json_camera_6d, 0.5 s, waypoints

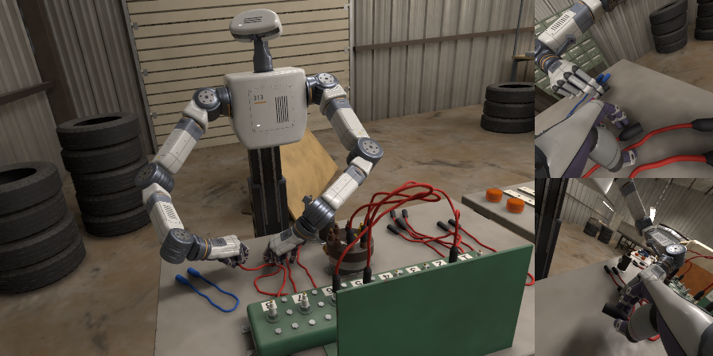R -90 250 1075, 34 71 62, 82 -54 18, 13, tips 15 32 124, 23 60 125, 6 59 125, -10 43 56, -22 41 51. L 45 258 1118, 3 83 56, 100 -5 2, 44, tips 15 -17 125, 24 -76 125, 6 -76 125, -10 -40 66, -22 -39 59. Base. Camera 674, -9 -92 -37
{"right": {"position": [-0.090, 0.250, 1.075], "rotation": [-0.462, -0.451, 0.764, 0.821, -0.543, 0.176], "gripper": 0.013, "thumb": [0.015, 0.032, 0.124], "index": [0.023, 0.060, 0.125], "middle": [0.006, 0.059, 0.125], "ring": [-0.010, 0.043, 0.056], "little": [-0.022, 0.041, 0.051]}, "left": {"position": [0.045, 0.258, 1.118], "rotation": [-0.043, -0.554, 0.831, 0.999, -0.050, 0.019], "gripper": 0.044, "thumb": [0.015, -0.017, 0.125], "index": [0.024, -0.076, 0.125], "middle": [0.006, -0.076, 0.125], "ring": [-0.010, -0.040, 0.066], "little": [-0.022, -0.039, 0.059]}, "base": [0.000, 0.000, 0.000]}

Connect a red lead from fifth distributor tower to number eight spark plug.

{"right": {"position": [-0.090, 0.251, 1.074], "rotation": [-0.462, -0.451, 0.763, 0.821, -0.544, 0.175], "gripper": 0.000, "thumb": [0.016, 0.044, 0.121], "index": [0.023, 0.054, 0.124], "middle": [0.006, 0.053, 0.123], "ring": [-0.011, 0.043, 0.056], "little": [-0.021, 0.041, 0.052]}, "left": {"position": [0.040, 0.260, 1.119], "rotation": [-0.058, -0.555, 0.830, 0.998, -0.057, 0.032], "gripper": 0.031, "thumb": [0.015, -0.024, 0.125], "index": [0.024, -0.070, 0.125], "middle": [0.006, -0.070, 0.125], "ring": [-0.010, -0.040, 0.065], "little": [-0.021, -0.039, 0.059]}, "base": [0.000, 0.000, 0.000]}
